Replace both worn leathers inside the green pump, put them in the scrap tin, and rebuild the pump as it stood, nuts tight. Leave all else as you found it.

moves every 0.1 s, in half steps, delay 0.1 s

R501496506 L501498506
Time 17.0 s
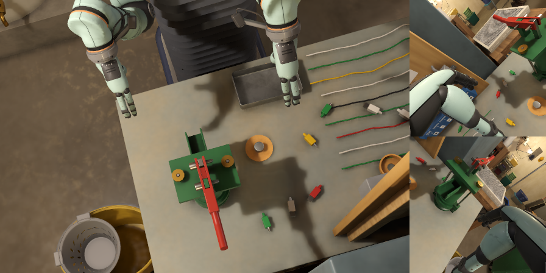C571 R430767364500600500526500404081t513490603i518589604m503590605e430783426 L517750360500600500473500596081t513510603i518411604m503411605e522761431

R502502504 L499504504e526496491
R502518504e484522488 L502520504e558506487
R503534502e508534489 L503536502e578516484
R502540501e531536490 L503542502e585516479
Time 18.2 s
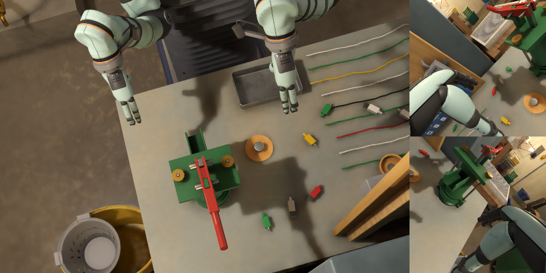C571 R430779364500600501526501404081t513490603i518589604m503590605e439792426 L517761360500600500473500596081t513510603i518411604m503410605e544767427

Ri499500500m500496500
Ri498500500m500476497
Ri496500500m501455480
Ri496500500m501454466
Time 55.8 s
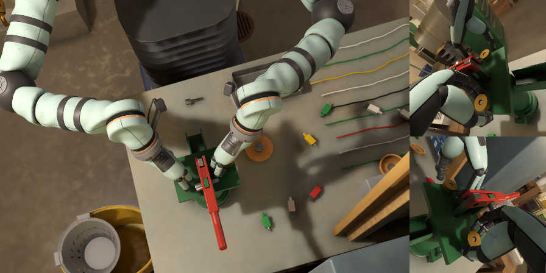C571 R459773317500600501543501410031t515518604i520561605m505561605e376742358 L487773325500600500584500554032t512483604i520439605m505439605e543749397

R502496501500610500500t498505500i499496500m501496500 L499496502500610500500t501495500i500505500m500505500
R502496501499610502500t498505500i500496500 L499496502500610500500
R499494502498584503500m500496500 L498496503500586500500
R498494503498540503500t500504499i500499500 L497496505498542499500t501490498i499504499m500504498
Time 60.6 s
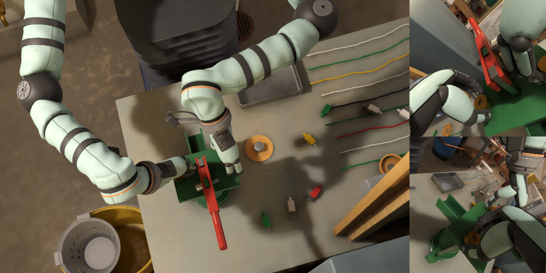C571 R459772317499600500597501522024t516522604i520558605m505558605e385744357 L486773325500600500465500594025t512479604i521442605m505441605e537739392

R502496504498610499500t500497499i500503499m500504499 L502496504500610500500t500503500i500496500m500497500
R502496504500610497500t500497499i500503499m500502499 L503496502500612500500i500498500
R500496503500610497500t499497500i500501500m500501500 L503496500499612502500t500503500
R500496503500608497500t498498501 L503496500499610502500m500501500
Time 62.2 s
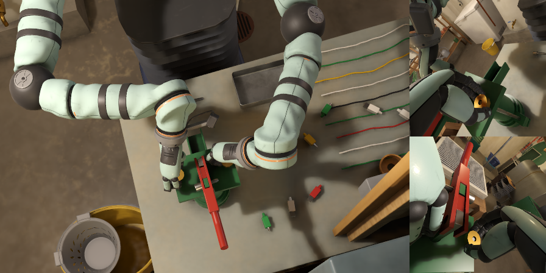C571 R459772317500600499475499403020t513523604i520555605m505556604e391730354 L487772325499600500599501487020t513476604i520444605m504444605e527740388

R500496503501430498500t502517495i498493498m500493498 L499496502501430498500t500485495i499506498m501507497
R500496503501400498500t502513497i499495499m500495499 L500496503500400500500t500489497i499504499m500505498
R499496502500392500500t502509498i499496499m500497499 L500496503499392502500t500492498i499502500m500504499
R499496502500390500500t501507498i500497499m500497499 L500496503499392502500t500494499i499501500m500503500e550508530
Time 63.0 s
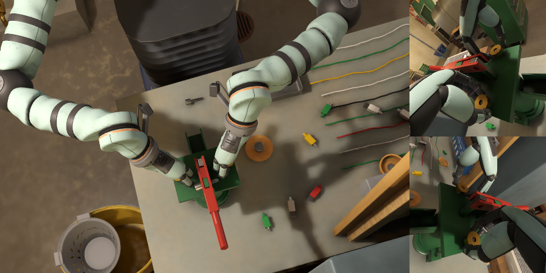C571 R459772317499600500594501466023t514522604i520557605m505557605e375743358 L486772325499600500522500598022t512478604i520443605m505443605e546742397

R500496503500390500500t500514496i499493498m500493498 L500496503500390500500t502495499m500503499
R500498503501390498500t500507498i499496499m500497499 L500496503501390498500t501498500m500502500
R500496503500388500500t500499500i500501500m500501500 L500496503501390498500t499500500i500501500m500500501
R502496504500440500500t500498500m500502500 L500494503500440497500t499501500i500499500m500499500
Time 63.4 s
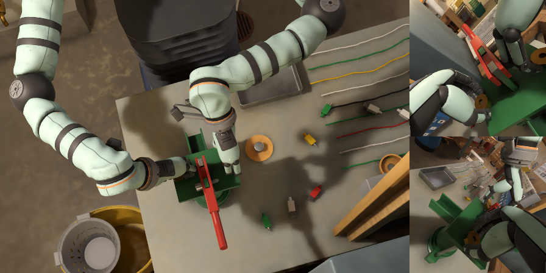C571 R459772317500600500588500547023t514522604i520557605m505557605e391742356 L486773325498600500443499582023t512478604i520443605m506443606e533734390

R502496504499528502500t499498500i500502500m500502500 L500494503500526497500t500502500i500498500m500498500
R501496506498588503500t499498500i500502500m500503500 L502496504501588498500t501502500i500497500m500497500
R501496506499606502500t499497500i500503500m500504500 L501496506500608500500t500503500i500497500m500497500
R502496504500610500500e438504512 L504498505500610500500t500503500
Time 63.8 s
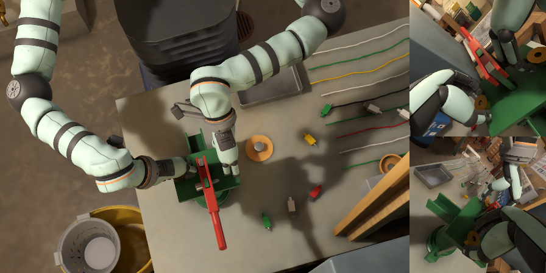C571 R459772317499600500600501491029t514519604i520560605m505561605e379743357 L486772325500600501495499600029t512481604i520440605m505439606e541739394

R500498503500610500500 L504498501500612500500t500502500
R500498503500608500500 L504498501499612502500t501501500
R500498503498608499500 L503496500499610502500i500499500
R500498503498610499500t499499500 L502496501499610502500
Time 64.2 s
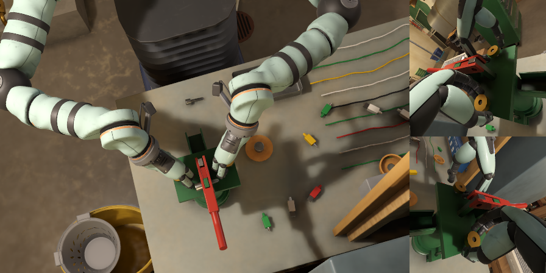C571 R459772317499600500561501421031t513518604i520561605m505562605e374739358 L487772325501600500571499570031t512483604i520439605m505439606e546744398

R500496503500610500500 L500496503500610503500
R500496503500610500500t499505500i500495500m500495500 L499496502500610503500t500495500i500505500m500505500
R500496503499610502500 L499498502500610500500t501488498i499507499m500506498
R499494502498560503500 L498496503500560500500t503471490i498516496m499514495
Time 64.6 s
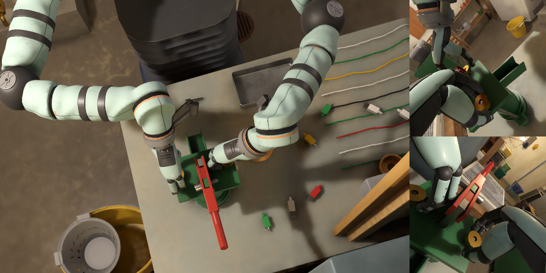C571 R459772317501600500487500401025t512521604i520557605m505559605e386731355 L487772324499600500600501500022t513478604i520442605m505443605e533742391

R499494502498472503500t501504499 L498496503500472500500t506459477i497522491m499521489
R499496504500412503500t502516495i499494498m500494497 L499496504500410497500t504465482i498518493m499517492
R497496505500392500500t502527490i498488496m499489495 L498494506500392497500t503471488i497516495m500514495
R496496502500388500500t501525491m499488495 L498494503500390500500t502479492i497511497m499510496e551506528
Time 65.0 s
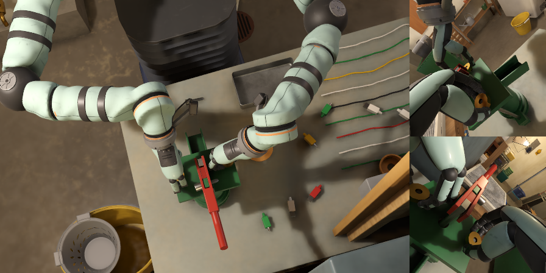C571 R459772318499600501538501407020t515524604i520555605m505558605e378736357 L487772325501600500587499550019t512475604i521444605m505444604e543744396

R496494499498388499500i498488496m500487495 L498496503499390502500t503484495i498509498m500508498
R497494498500388497500t499521492i498489497m500488496 L499496502499390502500t503488496i499506498m500506498
R497494498501390498500t498518494i499491498m501491497 L499496502499390502500t502492498i499505499m500504499
R498494499501390498500t497515495i499493498m500493498 L499496502500390500500t502495499i499503499m500503499
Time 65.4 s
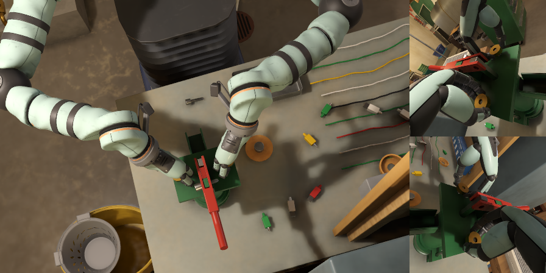C571 R459772318499600500597502475020t515524604i520555605m505557605e374742358 L486772325499600501512499599021t512476604i521443605m505443605e546740397

R500494497500388497500t496511497i499495499m500494499 L499496502500388500500t501497499m500502499
R501494498500388497500t498506498i499497499m500497499 L500496500498388499500t501498500i500502500m500502500
R503496500500390500500t500501500i500499500m500499500 L502496501500390497500t500499500i500501500m500501500
R504496501498438499500t500499500i500500499m500500499 L502494501500440497500t501500500i500499500m500499500
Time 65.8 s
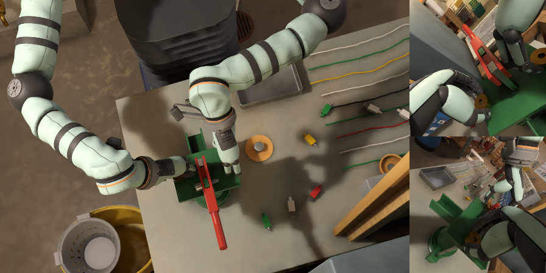C571 R459772317500600500586500551022t516523604i520556605m505557605e390741355 L486772325499600500439499579023t512478604i521443605m505442605e533732390

R503496502498526499500t500499500i500501500m500501500 L502496501500526497500t500501500i500498500m500498500
R502496504500588500500t499499500i499502500m500503500 L500496503498586499500t501501500i500497500m500497500
R502494504500606500500t499498500i499502500m500504500 L502496504498608499500t500502500i500497500m500497500
R502496504500608500500t499497500i499503500m499504500e436500514 L504496505498612499500t500503500m500497500
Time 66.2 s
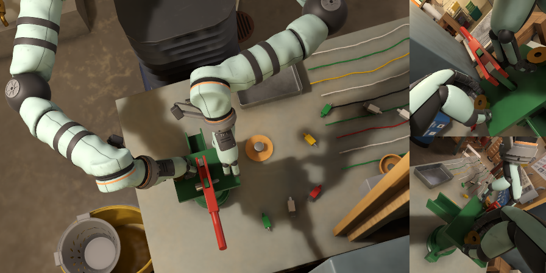C571 R459772317499600500600501502026t516521605i520559605m505560605e379742357 L486772325500600500485499599027t512479604i521440605m505440605e542737394

R500496503500610497500m500502500 L503496502500610500500m500499500
R500496503500610497500t499497500i500501500m500499500 L503496500499610502500
R500496503501610498500t499498500i500501500m500499500 L503496500499612502500t500502500
R500498503500610500500t498499500 L502498501499610502500i499499500
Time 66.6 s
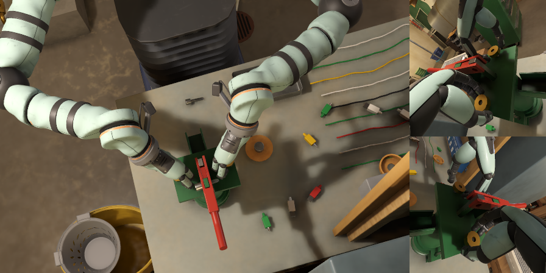C571 R459772317500600501560501420031t515518604i519561605m505561605e373737358 L486772325501600500571499570031t512482604i521439605m505439605e547743398

R500498503500610500500t498499500m500501500 L502498501499610502500t501501500
R500496503499608502500t498505500i501495500m501495500 L502498501500610503500t501495500i500505500m500505500
R500496503499610502500t499505500i501495500 L499496502500610500500t501488498i499506499m500506498
R500494503497586500500 L495496504500584500500t503471490i499515496m500513495
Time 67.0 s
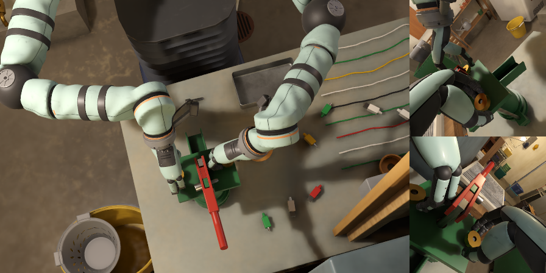C571 R459772317501600500485500401025t512520605i520557605m506558605e386729355 L487772324499600500600501497022t513477604i520442605m505443605e533741391

R499494502498540503500t501511497i499496499m500496498 L497496505500542500500t505459478i497522492m499520490
R499494504500510503500t503522493i498491497m499492496 Lt504466483i498518494m500516493
Rt503525491i498490497m499490496 Lt503468485m500515494
Rt502518494i499493498m499492497 Lt503471487i498515495m502513495
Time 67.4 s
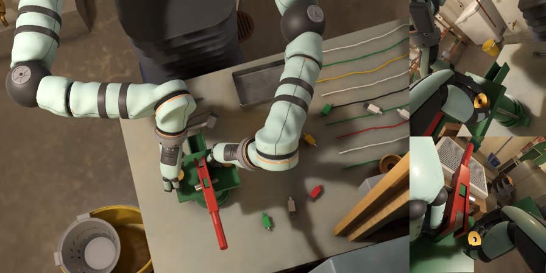C571 R459772317500600500475500403021t513523604i520556605m505557605e391726354 L487772324498600500599502486019t513475604i520444605m504445604e527738388

Rt501514496m500493498 Lt502476491i498512497m500510497
R498494503500492500500t501516495i499492498m500492497 L498494506500492497500t501483494i498508498m500507498
R498496503500454500500 L498494506500452497500t500490497i499505499m500504499
R498496503500414500500t500510498i500496499m500495499 L499496504501410498500t500493498i499503499m501502499
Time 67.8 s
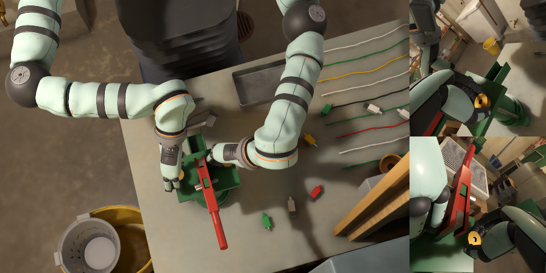C571 R459772317500600500489500401021t513523604i520556605m505557605e388729355 L487772325500600500600500502020t512476604i520443605m504444605e532741390

R498496503500394500500 L499496504500394500500t500495499i500502499m501501499
R498496503501390498500 L499496504499390502500t501497500i500502500
R499496502500388497500t500509497 L499496502499390502500t502495499e543496523
R499496502500390497500t500507498i499496499m500496498 L499496502499390502500t503490497i499505499m500505498
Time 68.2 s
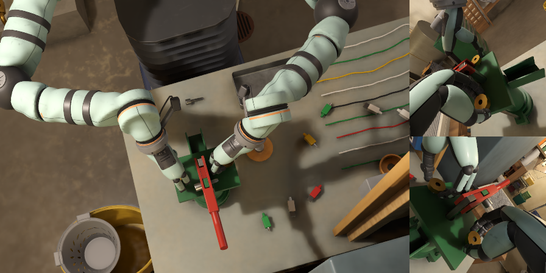C571 R459772317499600500565501424022t513523604i520556605m505557605e374737358 L486772325500600501568499574022t511478604i521443605m505443605e547742398

R499496502500390497500t500506499i499497500m500497499 L500496503499388502500t503486496i498507498m500507498
R500496500501390498500t500507498i499497499m500496498 L500496503499388502500
R500496500501390498500t500511497i499495499m500495498 L499494502498388499500t503485496i499508498m499508498
R500496503501388498500t499508498i500496499m500496499 L499496502498390499500t502488496i499507498m499506498
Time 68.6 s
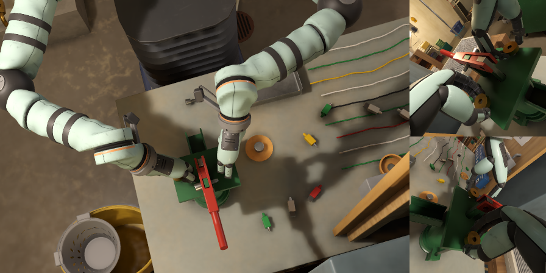C571 R459772317499600500600501496022t514523604i520557605m506557605e378741357 L486772325499600501491499600021t512476604i520443605m505443605e543735394

R500496503501388498500t499503500i500498500m500499500 L502496501498390499500t501496499i500502499m500502499
R503494502501404498500t500499500i500501500m500501500 L502494501500404497500t500501500i500499500m501499500
R502494504500482500500t500498500i500501500m500501500 L502494501500480497500t500501500i500498500m501498500
R502496504499564502500t499497500i500502500m500502500 L500494503498562499500t500502500i500498500m500497500
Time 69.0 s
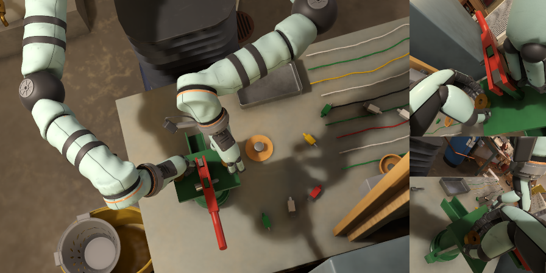C571 R459772317500600500588500548025t514521605i520558605m506558605e391740355 L486772325499600501442499581024t512479604i521442605m506442605e533730390

R501496506499602502500t499497500i500502500m500503500 L501494506498600499500t500502500i500497500m500497500
R501496506498610499500t500497500i500503500m500504500 L502496504498610499500
R502496504500610497500t500497500m500502500e445494512 L502498501497612500500t500502500
R502498504500608497500 L503498500499610502500
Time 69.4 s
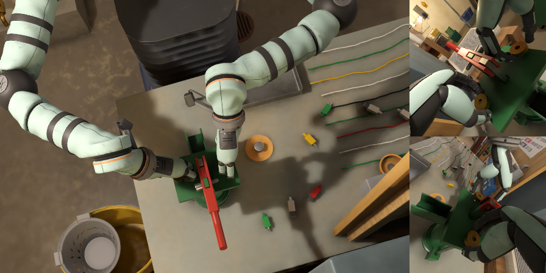C571 R459772317499600500592501461032t514518604i520562605m506562605e374740358 L486772325501600501527499596029t512480604i521439605m505439605e546738396

R502498504501608498500t499499500 L504496501499610502500t500502500
R502498504501610498500 L503496500499610502500
R500496503498610499500 L502496501499610502500t501502500
R500496503497610500500t500503500i500497500m500497500 L499496502500610503500t501498500i499502500m500502500
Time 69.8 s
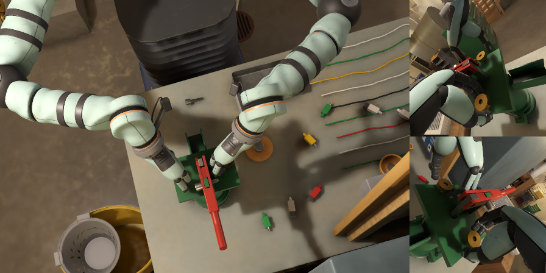C571 R459772317500600500534500406032t513517605i520562605m506562605e376733357 L487772325500600500589500545030t512482604i521439605m505439605e544743396

R500496503499610502500t500505500i500494500m500495500 L499496502499610502500t501496500i499504500m500504500
R500496503499594502500t500503500i500497500m500497500 L499498502499594502500
R500494503499518502500t501513497i499494498m499494498 L498498503500518500500t500501500i500499500m500499500
R499496504500436503500t502526491i498488496m499488495 L498496503501434496500t501489497i499505498m500505498
